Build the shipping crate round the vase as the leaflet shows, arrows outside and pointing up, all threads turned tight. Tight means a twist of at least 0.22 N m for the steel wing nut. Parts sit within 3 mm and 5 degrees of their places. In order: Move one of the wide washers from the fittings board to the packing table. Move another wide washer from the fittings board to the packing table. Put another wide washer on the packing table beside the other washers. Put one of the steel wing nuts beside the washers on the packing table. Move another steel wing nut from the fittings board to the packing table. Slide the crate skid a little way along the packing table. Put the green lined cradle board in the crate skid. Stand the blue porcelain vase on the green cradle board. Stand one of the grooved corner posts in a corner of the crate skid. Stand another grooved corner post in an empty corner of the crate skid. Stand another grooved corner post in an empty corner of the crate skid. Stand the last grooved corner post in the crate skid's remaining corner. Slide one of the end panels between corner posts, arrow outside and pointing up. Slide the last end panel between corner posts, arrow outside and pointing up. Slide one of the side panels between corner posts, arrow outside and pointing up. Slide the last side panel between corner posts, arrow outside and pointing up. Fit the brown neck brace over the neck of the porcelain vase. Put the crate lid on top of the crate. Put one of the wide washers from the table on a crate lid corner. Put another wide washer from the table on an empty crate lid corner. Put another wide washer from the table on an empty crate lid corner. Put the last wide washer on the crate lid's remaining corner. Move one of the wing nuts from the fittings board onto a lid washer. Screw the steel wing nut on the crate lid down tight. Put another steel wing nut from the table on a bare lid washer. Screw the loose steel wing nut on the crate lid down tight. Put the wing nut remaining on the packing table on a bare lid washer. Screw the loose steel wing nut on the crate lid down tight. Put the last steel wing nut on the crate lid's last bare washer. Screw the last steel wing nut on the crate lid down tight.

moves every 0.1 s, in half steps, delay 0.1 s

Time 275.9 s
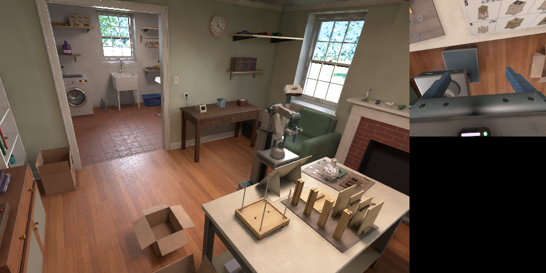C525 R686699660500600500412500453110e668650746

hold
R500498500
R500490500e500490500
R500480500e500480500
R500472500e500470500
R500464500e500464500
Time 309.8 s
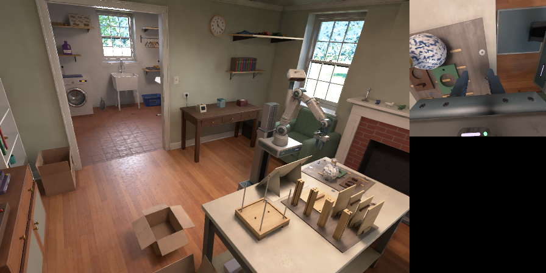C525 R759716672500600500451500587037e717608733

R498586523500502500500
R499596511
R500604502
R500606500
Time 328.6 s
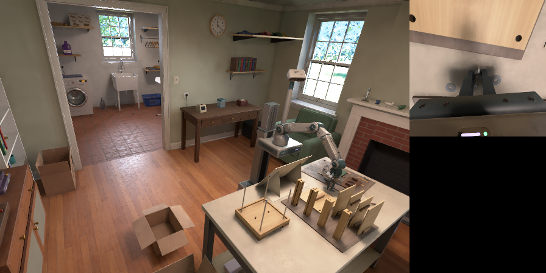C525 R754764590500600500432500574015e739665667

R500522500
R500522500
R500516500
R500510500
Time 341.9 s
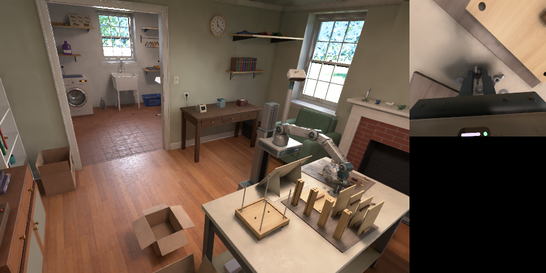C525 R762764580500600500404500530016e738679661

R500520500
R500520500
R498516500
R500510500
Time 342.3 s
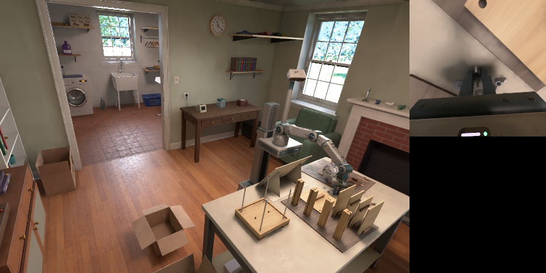C525 R762768580500600500405500530016e738681661

R500504500
hold
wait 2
R500502500
hold
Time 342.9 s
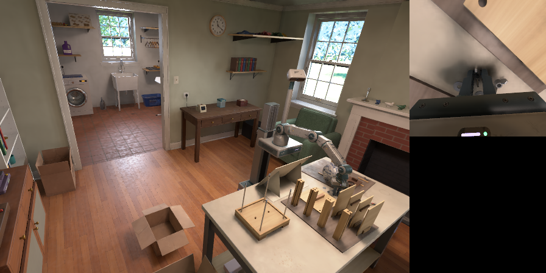C525 R762769580500600500405500530016e738682661

R500502500
hold
hold
R500502500
R500504500
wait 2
R500504500500500500518
hold
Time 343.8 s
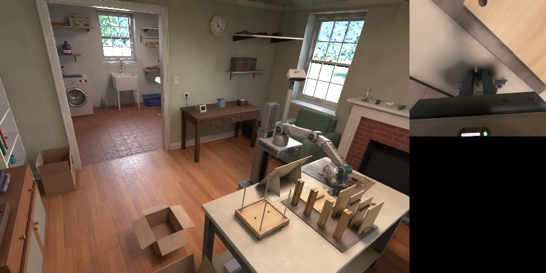C525 R762769580500600500405500530016e738682661

hold
hold
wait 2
R502500500
R502490500e504486501
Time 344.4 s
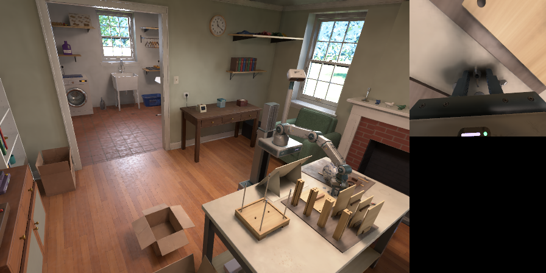C525 R762769580500600500405500530033e738682660

R502472500e504470501
R500454500e502454501
R498448500e500450502
R500442500e499446502
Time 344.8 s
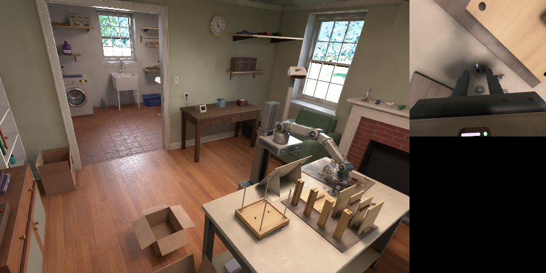C525 R762763580500600500404500530034e739676661

R500448500e498452500
R500454500e500454500
R500456500e500454500
R500454500e500452500
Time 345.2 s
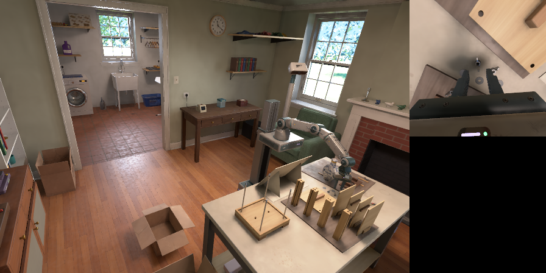C525 R762752580500600500404500530034e739666661

R498454500e500454500
R500460500e500458500
R500474500e500468498
R500490500
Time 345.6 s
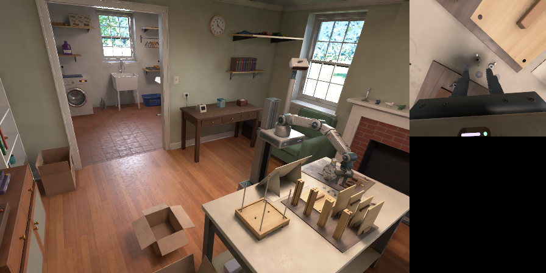C525 R762743580500600500404500530034e739656661

hold
hold
hold
hold
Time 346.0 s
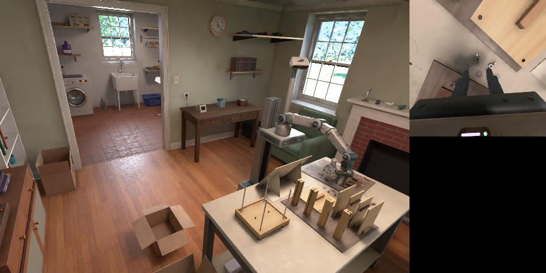C525 R762742580500600500405500530034e739655661

R500488510498494500500
R499472521496486501526
R500448541494476501500
R500430558494466501500
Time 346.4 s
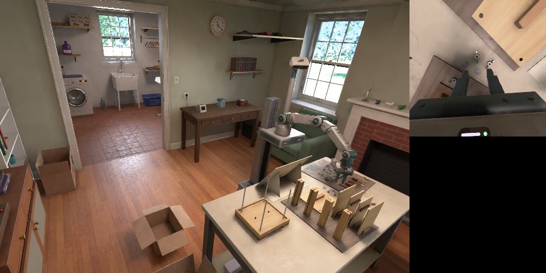C525 R762739583500600498403500523051e739649662

R501418570492458502500
R499414572492456500500
R499414572492456500500
R502414574494456500500
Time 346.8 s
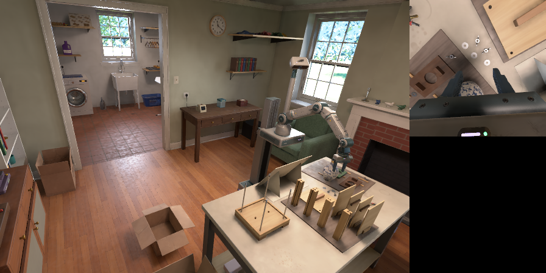C525 R762722597501600492400501493060e738623674

R504416573494456500500
R502414574493456498500
R502414574493456498500
R502414574493456498500
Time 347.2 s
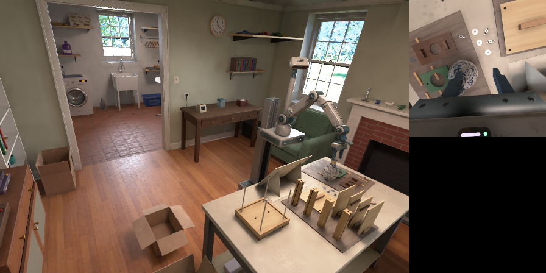C525 R763704613506599486408500462060e732603690

R504416573495456495500
R504414573495458495500
R504414573495458495500
R504414575495456495500
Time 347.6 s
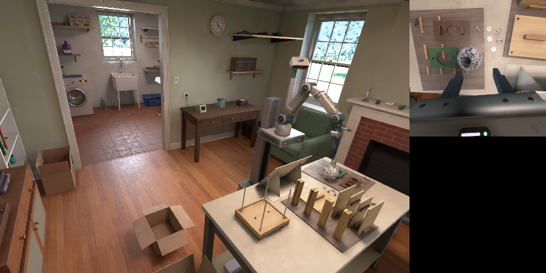C525 R764683631515598484427500432060e719587711

R504414573496456493500
R504414575498456492500
R506414575498456492500
R506414575496456493500
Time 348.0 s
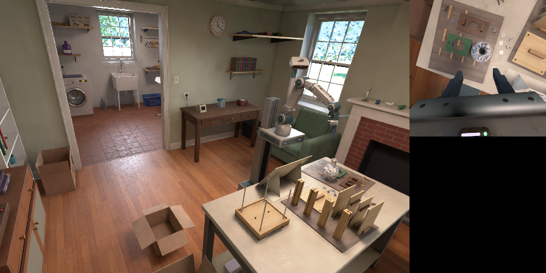C525 R765667644524596486449500414060e713582724

R504416573498458492500
R503424569500460492500
R504442550500470494500
R503464530501482496500
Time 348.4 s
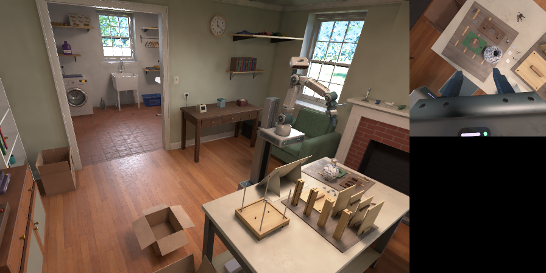C525 R766650660533594492479499402060e707579742

R501482514501492498500
hold
hold
R501500498500500500500
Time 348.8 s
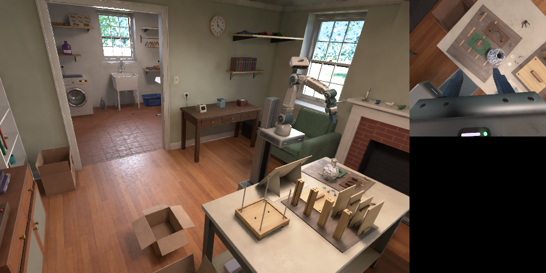C525 R767647662534594494482500402060e706579744

hold
hold
B500500498
B498500492
B496500483
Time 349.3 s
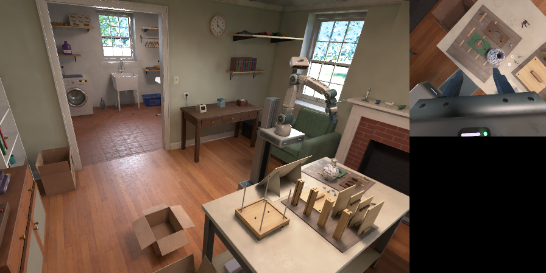C525 R767647662534594494482500402060e706579743

B494500473
R498500500 B492500465
B490500457
R498500500 B488501450
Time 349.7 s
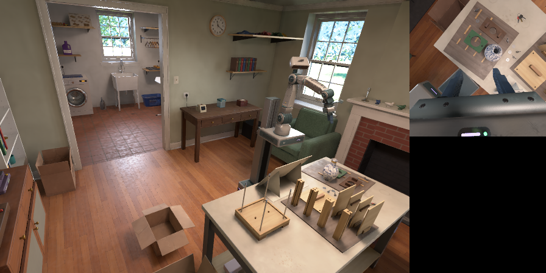C525 R757647659533594491474500403060e703579746

B486501443
R498500499 B485501437
B484501432
B483501426
